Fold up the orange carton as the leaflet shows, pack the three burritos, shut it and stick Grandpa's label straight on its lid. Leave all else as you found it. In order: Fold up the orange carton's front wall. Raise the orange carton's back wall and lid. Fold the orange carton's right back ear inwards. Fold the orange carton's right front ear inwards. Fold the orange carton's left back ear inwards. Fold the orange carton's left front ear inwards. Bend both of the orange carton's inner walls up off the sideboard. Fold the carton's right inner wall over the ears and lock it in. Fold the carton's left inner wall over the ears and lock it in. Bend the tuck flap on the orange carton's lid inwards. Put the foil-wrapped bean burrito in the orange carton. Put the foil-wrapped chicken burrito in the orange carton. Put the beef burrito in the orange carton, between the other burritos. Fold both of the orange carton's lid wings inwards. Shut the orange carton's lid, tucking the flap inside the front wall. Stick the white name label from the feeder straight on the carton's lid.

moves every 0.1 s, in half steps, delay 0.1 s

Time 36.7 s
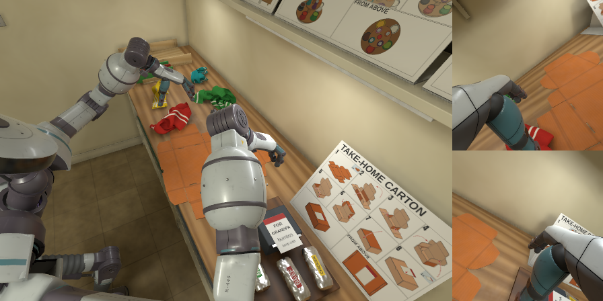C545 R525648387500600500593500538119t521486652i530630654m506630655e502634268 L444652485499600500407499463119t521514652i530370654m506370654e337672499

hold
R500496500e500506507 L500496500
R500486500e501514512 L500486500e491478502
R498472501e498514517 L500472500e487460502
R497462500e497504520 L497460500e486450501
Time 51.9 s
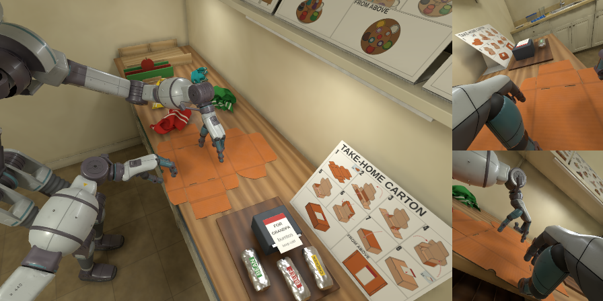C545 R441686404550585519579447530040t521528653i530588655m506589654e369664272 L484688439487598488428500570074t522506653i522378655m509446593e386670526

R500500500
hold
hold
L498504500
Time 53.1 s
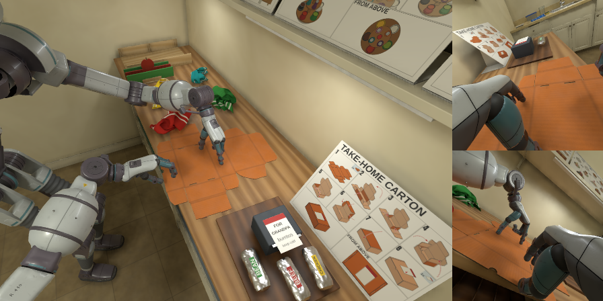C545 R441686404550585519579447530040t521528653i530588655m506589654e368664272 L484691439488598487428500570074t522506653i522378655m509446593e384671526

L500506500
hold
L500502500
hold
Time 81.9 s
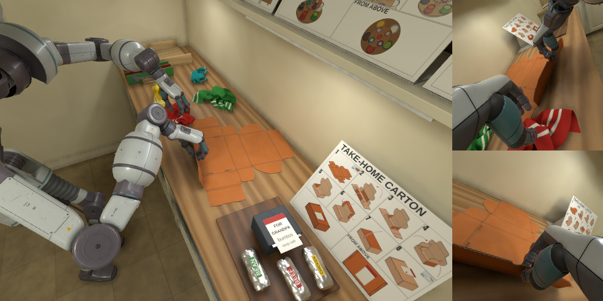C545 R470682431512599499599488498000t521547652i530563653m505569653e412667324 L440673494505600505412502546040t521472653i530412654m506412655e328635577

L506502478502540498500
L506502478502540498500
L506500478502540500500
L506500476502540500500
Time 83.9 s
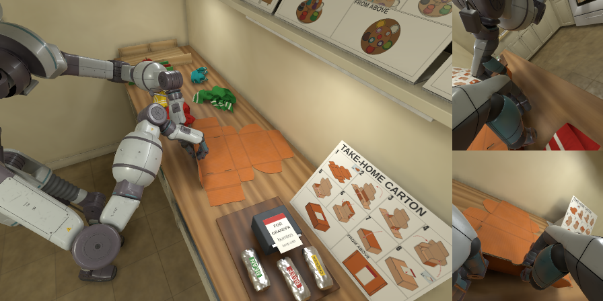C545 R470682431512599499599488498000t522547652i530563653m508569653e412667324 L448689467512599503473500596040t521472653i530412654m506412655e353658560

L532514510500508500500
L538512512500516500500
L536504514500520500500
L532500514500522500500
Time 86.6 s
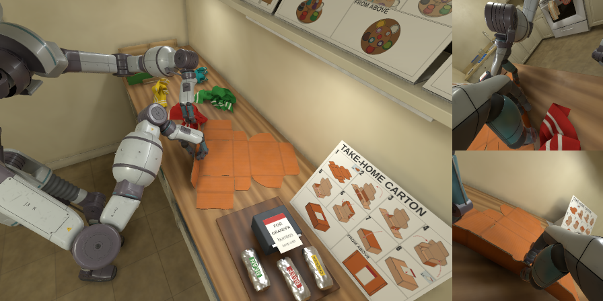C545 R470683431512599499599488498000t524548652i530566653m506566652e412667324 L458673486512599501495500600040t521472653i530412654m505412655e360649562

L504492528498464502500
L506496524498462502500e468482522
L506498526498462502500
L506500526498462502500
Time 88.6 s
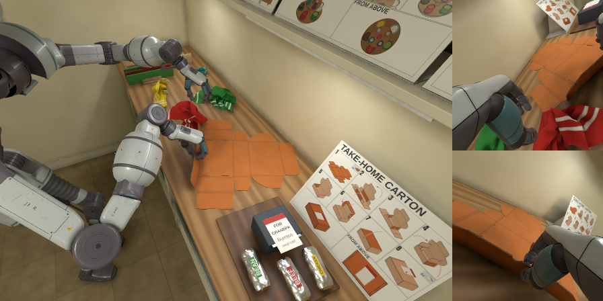C545 R470683431512599499599488498000t523548652i530565654m506566652e412667324 L465670516501600500401501516040t521472653i530412654m505412655e340639574

L506500520500470500500
L502502508500484500500
L500502502
hold
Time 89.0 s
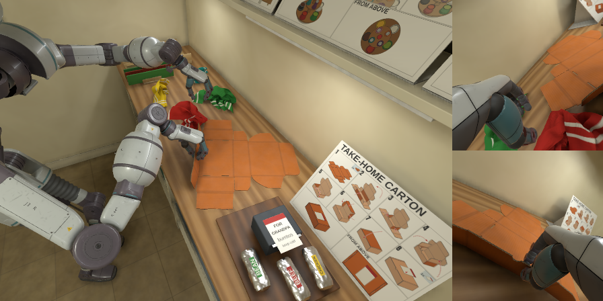C545 R470683431512599499599488498000t523548652i530565654m506566652e412667324 L466670520500600499400500495040t521472653i530412654m505412655e340640573

hold
Rt502523490m501491495 L504502496502516500500t500504500i500496500m501496499
L506502492502532500500t500507500i500492500m501493499
L508504492500538500500t500509500i500491500m500491500
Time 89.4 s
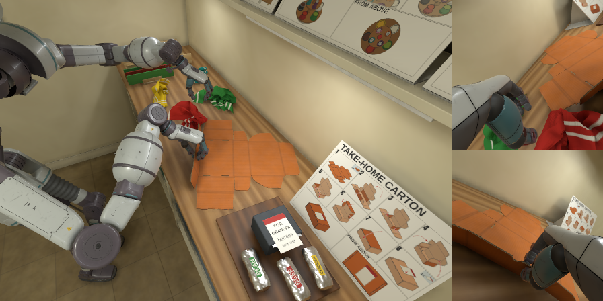C545 R470683431512599499599488498000t523548652i530565654m506567652e412667324 L466670519500600500400500502043t521474653i530410654m506410654e340640573

L508504494498538500500
L508504492498538500500
L508504492500538500500m500499500
L508504490500538500500
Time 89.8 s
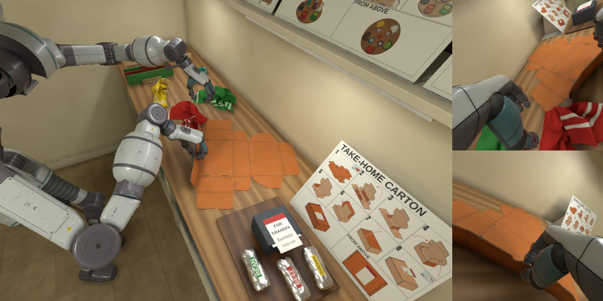C545 R470683431512599499599488498000t523548652i530565654m506567652e412667324 L468671518500600500404500530058t521481653i530403654m506403655e341639573

L508504492500536500500
L510504492498536500500
L508506492500538500500
L508506492500538502500
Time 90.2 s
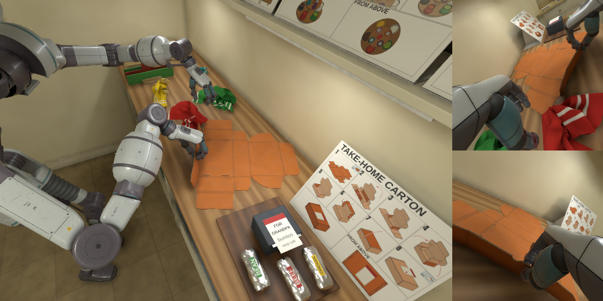C545 R470683431512599499599488498000t523548652i530565654m506567652e412667324 L469672516500600500416500554059t521482653i530403654m506403655e345641572

Rt501523491i500488495m500491496 L508504492500538502500
L508504492500538500500
L510504492500536500500
L508504492500536502500
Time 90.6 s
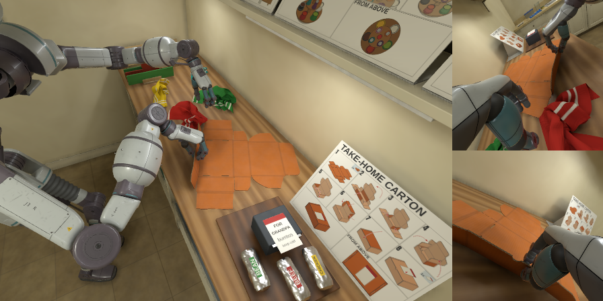C545 R470683431512599499599488498000t523548652i531565654m506566652e412667324 L471672514501600500434500575059t521482653i530403654m506403655e351643569

L508506492500538502500
L508506492500538500500
L508506492500536500500e540500482
L508504492500536502500
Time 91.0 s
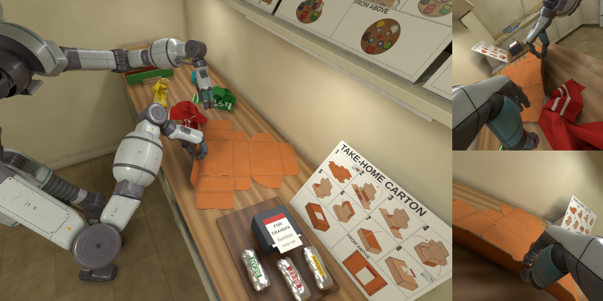C545 R470683431512599499599488498000t523548652i531565654m506566652e412667324 L472673513501600500457501590059t521482653i530403654m506403655e358645565

L508504494502538502500
L508506494502538500500
L506508494500536500500
L506514492500532502500
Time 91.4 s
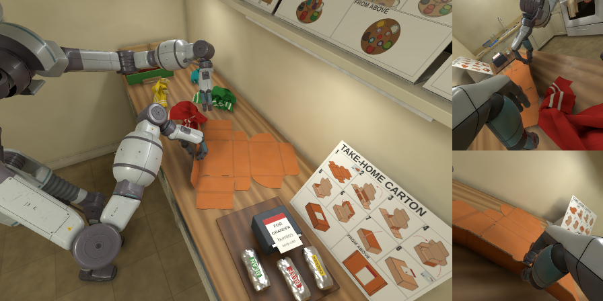C545 R470683431512599499599488498000t523548652i531565654m506566652e412667324 L474674511501600500483500599059t521482653i530403654m506403655e367645560

L508524492502528502500
L508540492502516500500
Rt500523490m501492496 L504558494
L500562496
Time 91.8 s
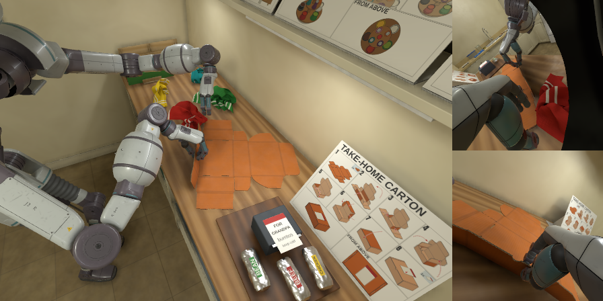C545 R470683431512599499599488498000t523548652i531565654m506566652e412667324 L475681510500600500499500600059t521482653i530403654m506403655e373647556

L500556498500500500500
L500548500
L500540500t500498500i500501500m500502500
L500522502t500499500i500500501m500501500
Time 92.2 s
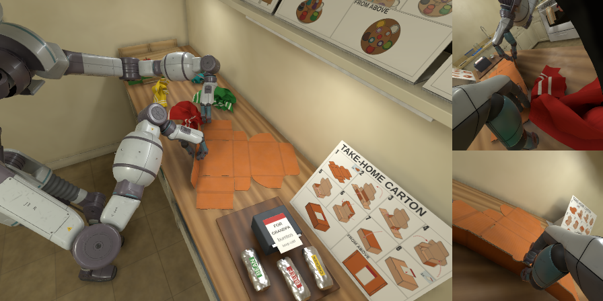C545 R470683431512599499599488498000t523548652i531565654m506566652e412667324 L475692509500600500499500600059t521482653i530403654m506403655e371651554

L500512506t501493499i500503500m500502500
L500512508t501484498i500510499m500505499
L500514508t501481497i500513498m500507499
L500514510t502477495i499518497m500509498
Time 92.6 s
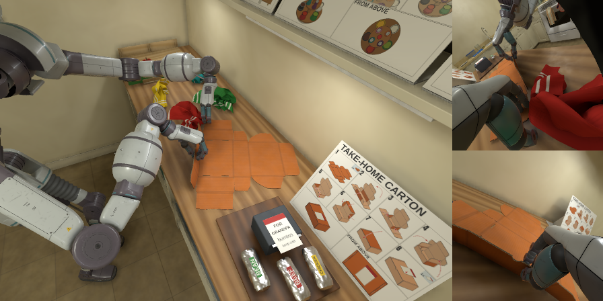C545 R470683431512599499599488498000t523548652i531565654m506566652e412667324 L475693510500600499499501600045t522471652i530406654m506406654e371652554

L500512510t501482496i499518498m500508499
L500512510t501486497i500516498m500508499
L500512510t501488497i500514498m500509499
L500510510t501490497i500513497m500509499
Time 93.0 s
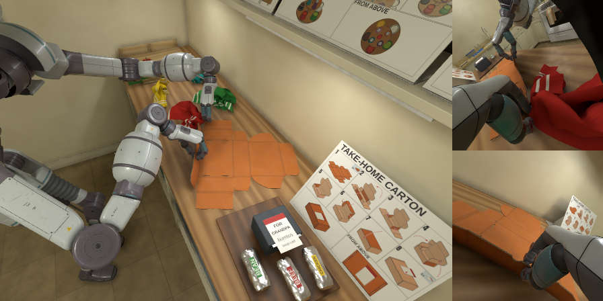C545 R470683431512599499599488498000t523548652i531565654m506566652e412667324 L475693510500600499499501600012t523450648i529419653m506416652e371652554

L500510512t501492498i500515497m500507499
L500510514t500494498i500516496m500506499
Rt499523491 L500510514t500495499i500515496m500505500
L500512514t500495499i500516496m500505500
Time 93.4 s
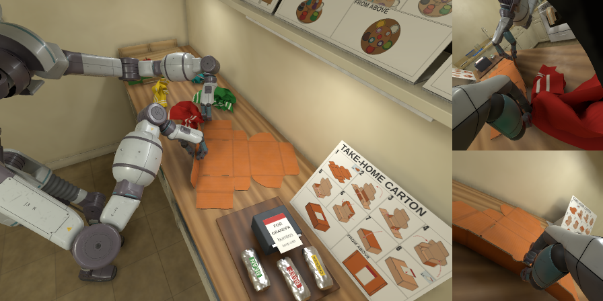C545 R469682432512599499599488498000t523548652i531565654m506566652e412667325 L475693511500600499499501600000t524441645i529423653m506426651e371652554

L500512514
L500512516t500495499i500518495m500504500
Lt500495499i500519494m501504500
L500514516t500495499i499520494
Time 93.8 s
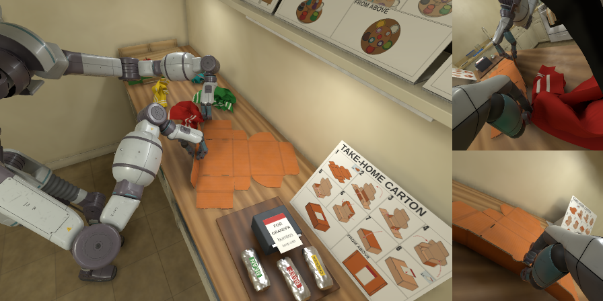C545 R469682432512599500599488498000t523548652i531565654m506566652e412667325 L475692512500600498499502600000t524437645i530423654m506430651e371652554

L500514516t501495498i499520493m500504499
L500514518t501495498i499521493m500504499
Lt501495498m500504499
L500514518t501495498
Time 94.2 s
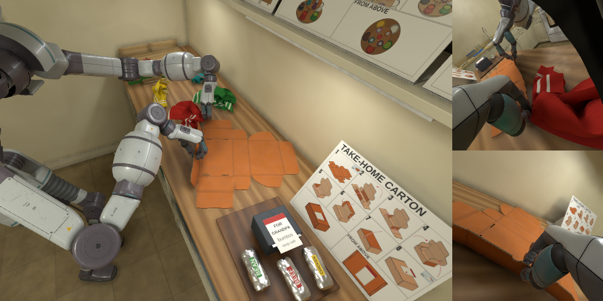C545 R469682432512599500599488498000t523548652i531565654m506566653e412667325 L475692512500600498499502600000t524435645i530423655m506434651e371652554

Rt498523490i498487494m500493496 L500516518t501494498i499523492m500503499
Lm500503499
Lt501494498i499525491m500503499
Lm500503499
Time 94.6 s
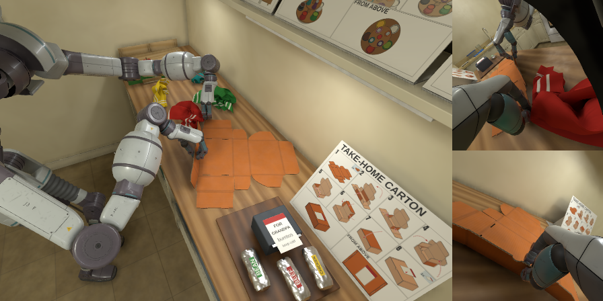C545 R469682432513599500599487498000t522548652i529565653m506567652e412667325 L475692513500600498499502600000t524434645i530422656m506435651e371651554

Lt501494497i499526491m500503499
R502502502500500500500 L502504502500500500500m500503499
Lt501494497
Lt501491496m500503499
L500498500i499522491
